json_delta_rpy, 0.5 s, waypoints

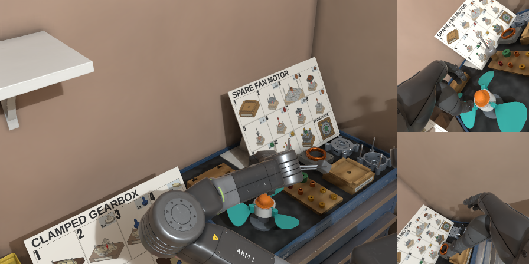R 329 -308 376, 83 35 -43, 38 -92 -1, 96, tips 15 -12 123, 21 106 124, 4 106 125, -13 107 122, -28 104 102. L 428 129 158, 29 -4 -96, -92 26 -29, 47, tips 15 -16 125, 23 -78 126, 6 -77 125, -10 -40 66, -21 -39 60. Base. Camera -369 597 886, 80 -28 -53, -35 -94 -3

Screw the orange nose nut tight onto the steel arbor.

{"right": {"position": {"x": 0.2, "y": -0.4, "z": -0.1}}, "left": {"position": {"x": 16.9, "y": -4.9, "z": -42.8}, "rotation": {"roll": 1.1, "pitch": 13.8, "yaw": 32.9}, "thumb": {"thumb_x": 0.2, "thumb_y": 0.3, "thumb_z": 0.0}, "index": {"index_x": 0.0, "index_y": 0.4, "index_z": 0.0}, "middle": {"middle_x": 0.0, "middle_y": -0.9, "middle_z": -0.1}, "ring": {"ring_x": -0.4, "ring_y": -0.2, "ring_z": -0.4}, "little": {"little_x": -0.5, "little_y": 0.2, "little_z": 0.0}}, "base": {"forward": 0.0, "left": -0.1, "turn_left": 0.0}}
